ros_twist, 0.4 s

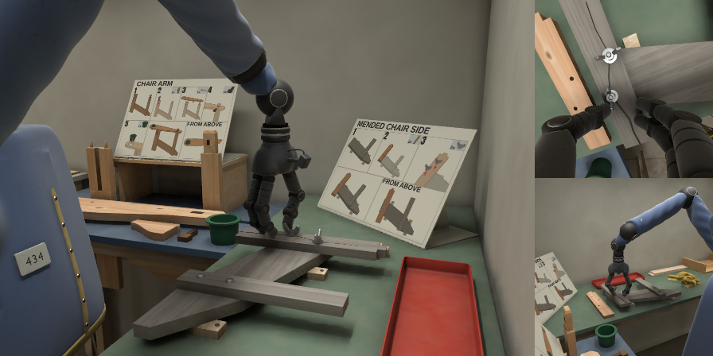R 563 177 884, 1 0 -100, -61 -79 -1, 37, tips 0 -32 177, 15 28 178, -15 28 178. Base. Camera 676 -729 1175, -14 97 -21, 99 14 -1

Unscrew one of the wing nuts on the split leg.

twist: {linear: {x: 0.046, y: -0.082, z: 0.003}, angular: {x: 0.00, y: 0.00, z: 0.00}}
gripper: {position: 0.034}
thumb: {thumb_x: 0.000, thumb_y: 0.003, thumb_z: -0.001}
index: {index_x: 0.000, index_y: 0.000, index_z: 0.000}
middle: {middle_x: 0.000, middle_y: 0.000, middle_z: 0.000}
cmd_vel: {linear: {x: 0.000, y: 0.000}, angular: {z: 0.000}}
